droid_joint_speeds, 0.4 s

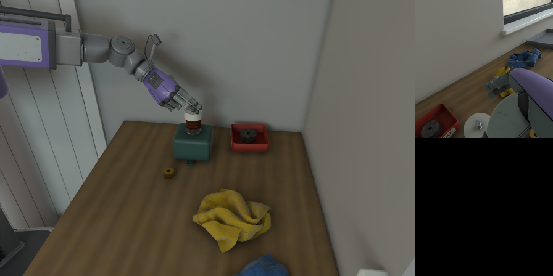R joints -48 77 39 -55 -46 133, 573 424 949, 46 55 -70, 76 -65 0, 93, tips 15 -9 122, 23 103 119, 6 96 124, -9 31 78, -18 32 70. Torso joints 694. Camera 938 -260 1353, -34 75 -57, 91 42 1

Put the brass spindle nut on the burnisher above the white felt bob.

[0.02, 0.02, -0.009, 0.07, 0.02, -0.16, 0.00, 0.000, 0.010, 0.000, 0.001, -0.008, 0.002, -0.001, 0.000, 0.000, 0.000, 0.000, 0.000, 0.000, 0.000, 0.000, 0.000]
